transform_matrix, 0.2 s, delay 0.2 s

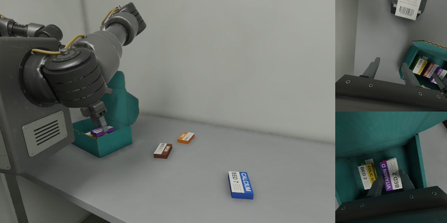R 412 -73 82, 22 -11 -97, -43 -90 1, 44. L 531 151 174, 12 -3 -99, -28 -96 -1, 60. Base. Camera -331 -572 403, 92 26 -29, 26 -96 -4
right matrix: 0.877 -0.426 0.222 0.412 -0.411 -0.905 -0.115 -0.073 0.249 0.009 -0.968 0.082; gripper: 0.044
left matrix: 0.954 -0.277 0.117 0.531 -0.276 -0.961 -0.027 0.151 0.120 -0.006 -0.993 0.174; gripper: 0.060
base: 0.000 0.000 0.000

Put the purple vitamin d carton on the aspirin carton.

right matrix: 0.877 -0.424 0.224 0.412 -0.410 -0.905 -0.111 -0.073 0.250 0.006 -0.968 0.042; gripper: 0.043
left matrix: 0.954 -0.277 0.117 0.531 -0.276 -0.961 -0.027 0.151 0.120 -0.007 -0.993 0.174
